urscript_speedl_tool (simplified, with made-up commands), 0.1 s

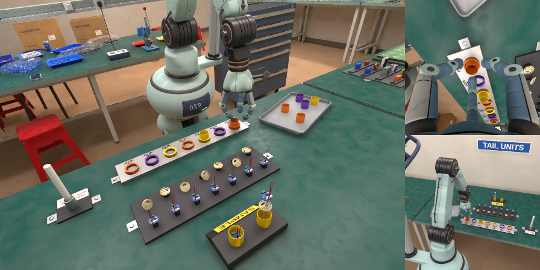R 86 375 648, 1 100 -1, -31 0 -95, 38, tips 0 -27 147, 23 13 147, -24 14 147. Base. Camera 439, -5 57 82, 100 9 0

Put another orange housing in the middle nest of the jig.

speedl(in_tool([0.201, -0.061, -0.007, -0.01, 0.01, -0.41]), a=5)
rq_move(186)
set_thumb([0.000, 0.000, 0.000])
set_index([0.000, 0.000, 0.000])
set_middle([0.000, 0.000, 0.000])
set_base([0.000, 0.000, 0.00])
